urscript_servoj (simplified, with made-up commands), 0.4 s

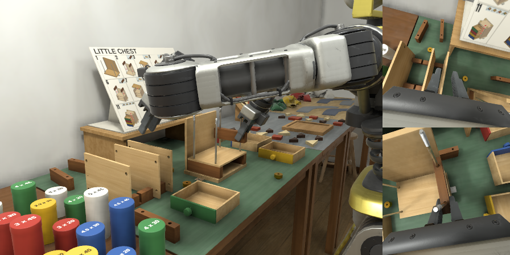R joints 81 34 -98 125 48 -86 -85, 411 -87 106, 47 0 -88, 0 -100 0, 17. L joints 76 51 -77 109 53 -76 -121, 541 215 175, 57 1 -82, 1 -100 0, 26. Torso joints 436. Base. Camera -81 825 383, 59 -77 -23, -79 -61 0
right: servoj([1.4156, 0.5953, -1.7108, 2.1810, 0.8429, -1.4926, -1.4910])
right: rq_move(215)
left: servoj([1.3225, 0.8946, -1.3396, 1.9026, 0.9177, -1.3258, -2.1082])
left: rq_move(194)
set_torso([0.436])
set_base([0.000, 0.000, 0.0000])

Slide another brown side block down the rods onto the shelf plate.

right: servoj([1.3543, 0.5890, -1.7605, 2.1467, 0.7536, -1.4481, -1.4757])
right: rq_move(176)
left: servoj([1.3229, 0.8935, -1.3398, 1.9021, 0.9180, -1.3270, -2.1084])
